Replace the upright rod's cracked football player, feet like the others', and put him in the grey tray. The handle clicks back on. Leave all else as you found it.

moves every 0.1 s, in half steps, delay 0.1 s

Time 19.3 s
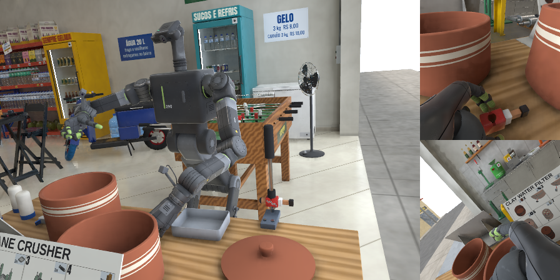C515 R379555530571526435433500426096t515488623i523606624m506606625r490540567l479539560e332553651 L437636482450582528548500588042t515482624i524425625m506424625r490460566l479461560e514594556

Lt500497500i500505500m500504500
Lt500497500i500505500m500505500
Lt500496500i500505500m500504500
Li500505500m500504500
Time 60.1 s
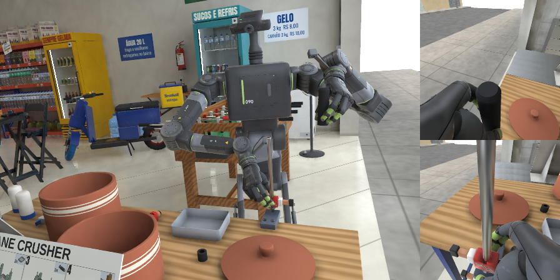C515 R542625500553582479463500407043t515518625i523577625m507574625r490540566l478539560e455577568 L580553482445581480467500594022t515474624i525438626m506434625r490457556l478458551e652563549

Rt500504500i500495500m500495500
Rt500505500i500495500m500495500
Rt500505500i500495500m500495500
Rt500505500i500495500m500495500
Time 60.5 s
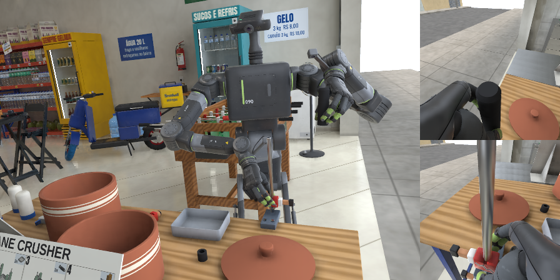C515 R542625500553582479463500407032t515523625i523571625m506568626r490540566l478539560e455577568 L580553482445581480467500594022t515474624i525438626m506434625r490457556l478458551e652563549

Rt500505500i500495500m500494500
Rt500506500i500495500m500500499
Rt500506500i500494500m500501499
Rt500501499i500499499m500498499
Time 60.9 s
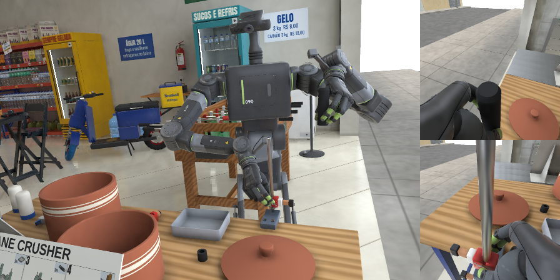C515 R542625500553582478463500407023t515528625i524566626m507566626r490540566l478539560e455577568 L580553482445581480467500594022t515474624i525438626m506434625r490457556l478458551e652563549

Rt501509497i499495498m499492498r500500499l501500498
Rt502517495i499490497m499488497r500500497l501500497
Rt502522492i498487496m499486495
Rr500500497l501500497
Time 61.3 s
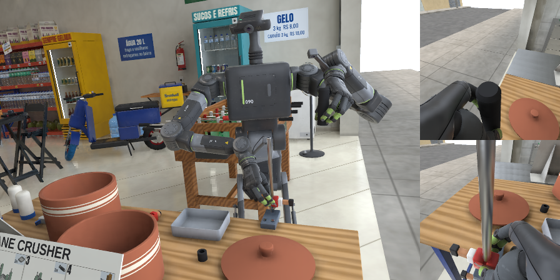C515 R542625500553582478463500407020t515530624i524565625m506565626r490540564l479539558e455577568 L580553482445581480467500594022t515474624i525438626m506434625r490457556l478458551e652563549

R500494503r500500497
R500476503t502521493l501500498
R500452503r500500497l500500498
R500428503e490466482
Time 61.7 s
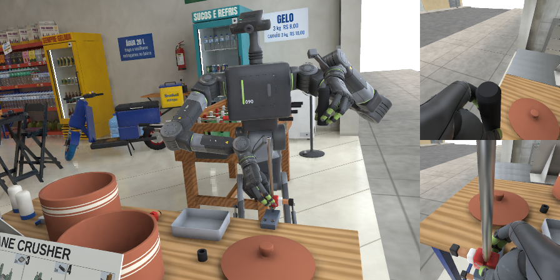C515 R542622500553582478463500407020t515530624i523565625m506565625r490540561l479539555e454575567 L580553482445581480467500594022t515474624i525438626m506434625r490457556l478458551e652563549

R501412504r500501497l500500498e488456478
R501402504e491452478
R500398503r500501498l500501498e493452480
R500398503e495454480
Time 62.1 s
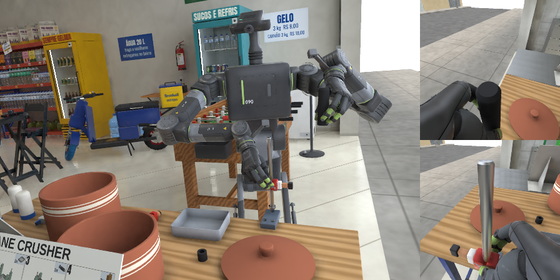C515 R542604500553582478462500407020t515530624i523565625m506565625r490541558l479539553e452566563 L580553482445581480467500594022t515474624i525438626m506434625r490457556l478458551e652563549

R501400504e497452479
R503400503r499501499l500501499e500448479
R503400503e501448480
R501398504e502448482
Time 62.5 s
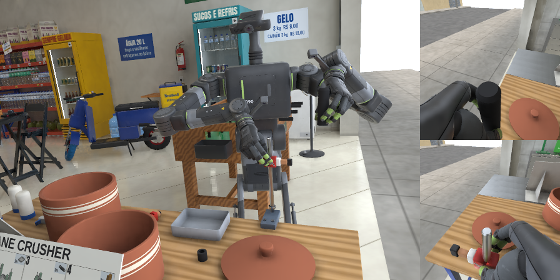C515 R542583500553582478462500407020t515530624i523565625m506565625r490541557l478541552e452555559 L580553482445581480467500594022t515474624i525438626m506434625r490457556l478458551e652563549

R501398504r500501499l500501499e505448482
R501400504e507448483
R501408504e508450485
R501428504
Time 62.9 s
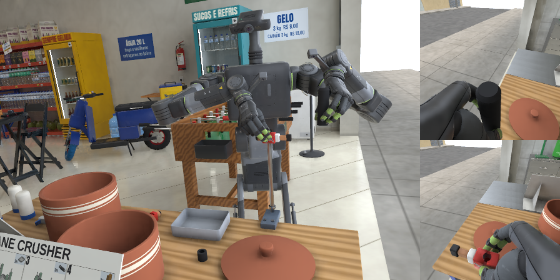C515 R542565500553582478462500407019t515530624i523565625m506565626r490542556l478542551e452547556 L580553482445581480467500594022t515474624i525438626m506434625r490457556l478458551e652563549

R496448498
R477472489
R453490477
R428502470
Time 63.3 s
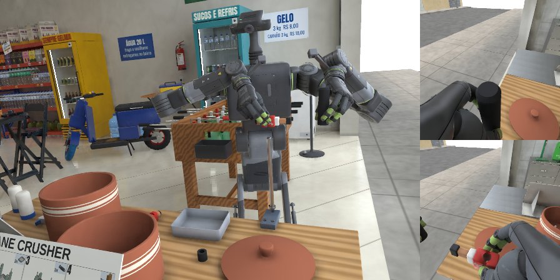C515 R539554499553582479463500407019t515530624i523565625m506564625r490542556l478542550e451541556 L581553482445581480467500594022t515474624i525438626m506434625r490457556l478458551e652563549

R415508468
R412524477e443514548
R410542484499498499500e444518555
R414560494e443524562
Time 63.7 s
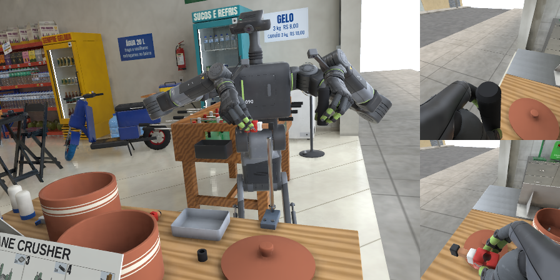C515 R522558492553582479463500407019t515530624i523565625m506564625r490542556l478542550e439545566 L580553482445581480467500594022t515474624i525438626m506434625r490457556l478458551e652563549

R418568498500498500500e451532562
R419574500e455528561
R416572499
R416576499500498500500
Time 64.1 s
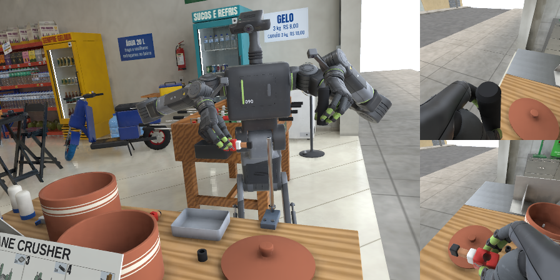C515 R505573491553582480464500407019t515530624i523565625m506564625r490542556l478542550e429550579 L580553482445581480467500594022t515474624i525438626m506434625r490457556l478458551e652563549

R419572500
R419574500
R423578501499498501500
R433584500
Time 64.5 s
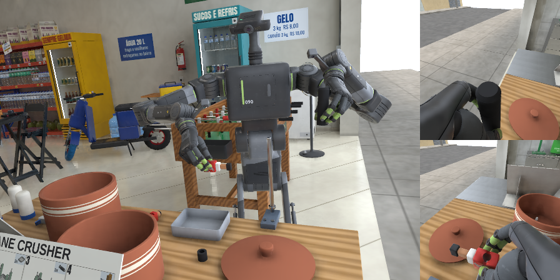C515 R487589491554582480466500406019t515530624i523565625m506564625r490542556l478542550e424554590 L580553482445581480467500594022t515474624i525438626m506434625r490457556l478458551e651563549

R445590501
R460594501500500500500e502520511
R474592501
R489576502
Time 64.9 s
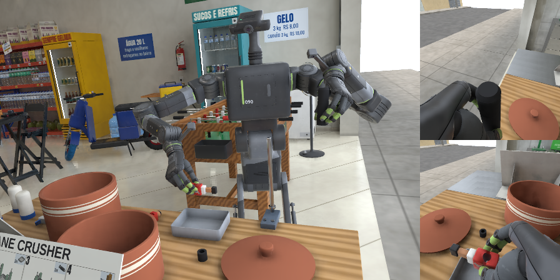C515 R477609490554582481467500406019t515530624i523565625m506564625r490542556l478542550e424558593 L580553482445581480467500594022t515474624i525438626m506434625r490457556l478458551e652563549

R497554503500500500500
R499526501
R501506501
hold
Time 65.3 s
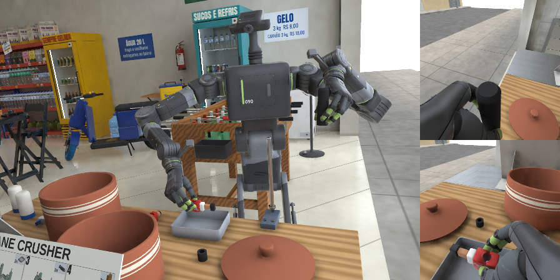C515 R475619490554582481467500406019t515530624i523565625m506564625r490542556l478542550e425561593 L580553482445581480467500594022t515474624i525438626m506434625r490457556l478458551e652563549

hold
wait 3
R504496502
hold
hold
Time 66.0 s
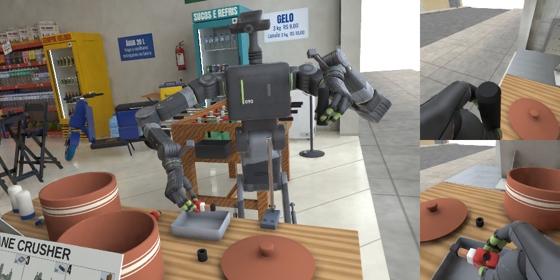C515 R476619490554582481467500406019t515530624i523565625m506564625r490542556l478542550e426561593 L580553482445581480467500594022t515474624i525438626m506434625r490457556l478458551e652563549

hold
R510516499500498500500
R519534497500496500500
R514550498
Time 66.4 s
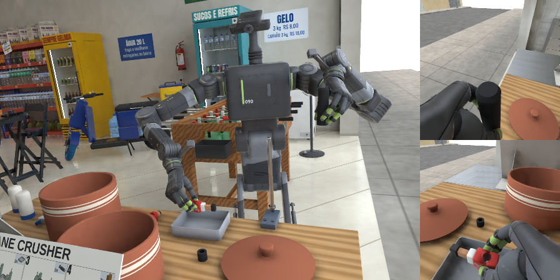C515 R477622490554582482468500405019t515530624i523565625m506564625r490542556l478542550e427564591 L580553482445581480467500594022t515474624i525438626m506434625r490457556l478458551e652563549

R506550500
R501542501
R501528501
R500520503
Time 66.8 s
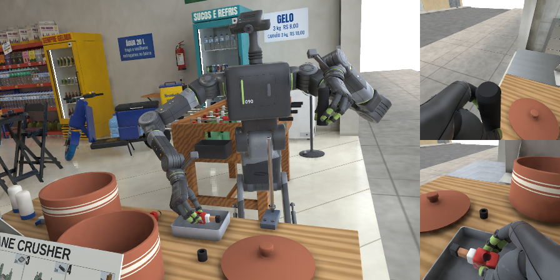C515 R479631490554582482468500405019t515530624i523565625m506564625r490542556l478542550e430568590 L580553482445581480467500594022t515474624i525438626m506434625r490457556l478458551e652563549

R500516503
R501508501t501521493r500501500
hold
hold
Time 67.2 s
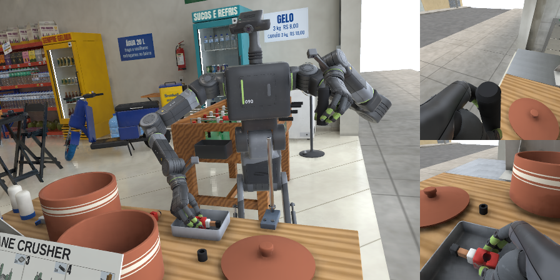C515 R479635490554582482468500405020t515530624i523565625m506564625r490543556l478542550e430569590 L580553482445581480467500594022t515474624i525438626m506434625r490457556l478458551e652563549

hold
Rt500511497i500494499m500494498
R500494503t501500500i500500501m500499500
Rt500499500i500501500m500501500
R501496501t500499500i500502500m500502500
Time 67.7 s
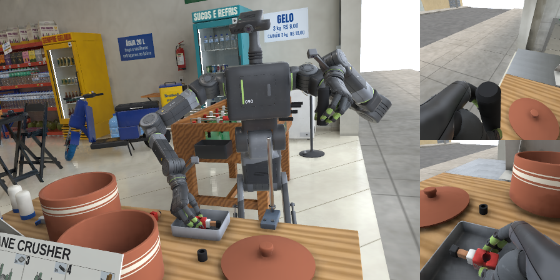C515 R478634490554582482468500405023t515528625i523566626m506565626r490543556l478542550e430569590 L580553482445581480467500594022t515474624i525438626m506434625r490457556l478458551e652563549

Rt500499499i500502499m500502499
R501494501t500498500i500503500m500503500
R501474501t500492500i500508500m500508500r500498503l500499503
R500450503t500488500i500511500m500511500r500499503
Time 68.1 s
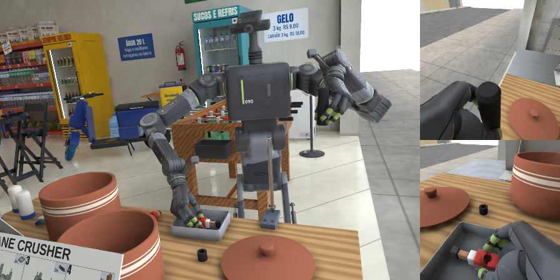C515 R479632490554582482468500405030t515525624i523570625m506570626r490543556l478541551e430568590 L580553482445581480467500594022t515474624i525438626m506434625r490457556l478458551e652563549

R500422503500502500500i500508500r500498506l501498506e478462506
R495410507500506500500t500499500i500499500m500500499r500499503l501499503
R486424515500516500500t500497500i500502500m500502500
R476450524500528500500t500498500r500500502l500500502
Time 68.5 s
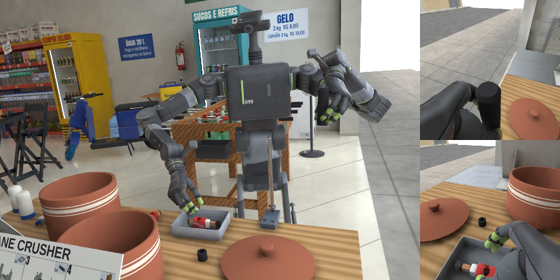C515 R477616491553582479463500407044t515517624i523575625m506576625r490541561l478540556e425562593 L580553482445581480467500594022t515474624i525438626m506434625r490457556l478458551e652563549

R469474528500536500500t500496500i500505500m500504500l500500503
R467490526500536500500t500498500i500502500r500500502l500500502
R469502525500536500500t500498500i500502500m500503500r500500502l500500502
R469506525500538500500t500498500i500502500r500500502
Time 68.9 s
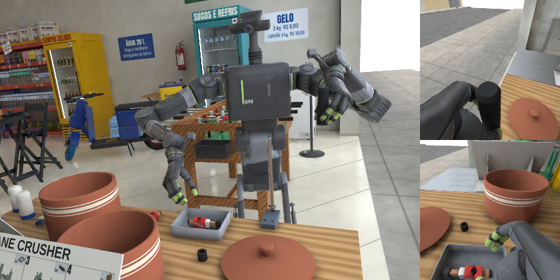C515 R470614496546582465440500420052t515514624i523580625m506580625r490541564l478540558e423563600 L580553482445581480467500594022t515474624i525438626m506434625r490457556l478458551e651563549

R470508527500538500500t500498500i500502500m500502500l501500501
R470506527500536500500t500498500i500502500m500502500r500499501
R470506527500536500500t500498500i500502500r500499501e501506510
R472506525500536500500t500498500i500502500m500502500l500499500e501506507
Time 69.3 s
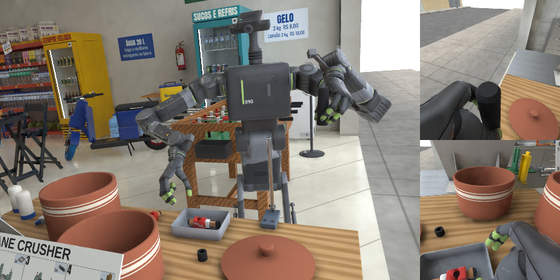C515 R463615500535582454421500439056t515511624i524582625m506583625r490540566l479540559e423565603 L580553482445581480467500594022t515474624i525438626m506434625r490457556l478458551e651563549

R470508527500536500500t500498500e503508506
R472508525500536500500t500498500i500502500m500502500e504512502
R470508524500536500500
R470506524500536500500t500498500i500502500m500502500
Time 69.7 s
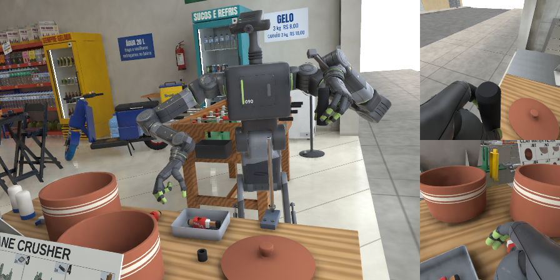C515 R455617505522582447407500463060t515509624i524585625m506585625r490540566l479539559e424567604 L580553482445581480467500594022t515474624i525438626m506434625r490457556l478458551e651563549

R472506525500538500500
R472508525501538501500t500498500i500502500m500502500
R470508524501536501500
R470506524500536500500t500498500i500502500m500502500
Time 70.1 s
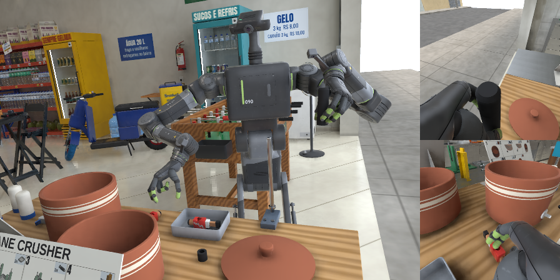C515 R448619510507582443401500489064t515507624i524587625m506587625r490540566l479539559e426571604 L580553482445581480467500594022t515474624i525438626m506434625r490457556l478458551e651563549

R470506524500538500500
R470508524500536500500t500498500i500502500m500502500
R472508522500534500500e509510489
R473506521501534501500t500498500
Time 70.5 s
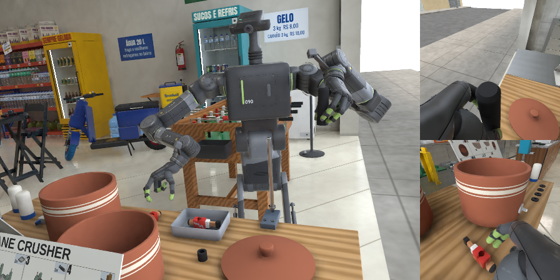C515 R441621515492582443401500515068t515506624i524589625m506589625r490540566l479539559e428574603 L580553482445581480467500594022t515474624i525438626m506434625r490457556l478458551e651563549

R479502516501526501500
R485502510500518500500
R493500507500510500500
hold
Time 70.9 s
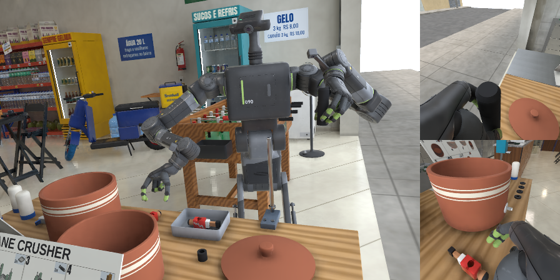C515 R438622517484582445404500529069t515504624i524589625m506589625r490540566l479539559e429575602 L580553482445581480467500594022t515474624i525438626m506434625r490457556l478458551e651563549

hold
R503500500499506501500
R504504496499514501500
R509506489500522500500
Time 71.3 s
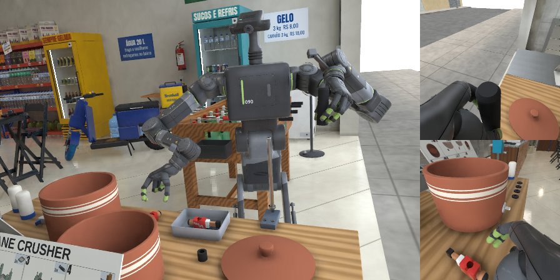C515 R438623517480582446406500534069t515504624i524589625m506589625r490540566l479539559e431577600 L580553482445581480467500594022t515474624i525438626m506434625r490457556l478458551e651563549

R509510486500528500500t500502500i500498500m500498500
R507522481500528500500t501505500
R500532476500526500500t500503500m500498500
R493536474500516500500t500505500i500495500m500495500
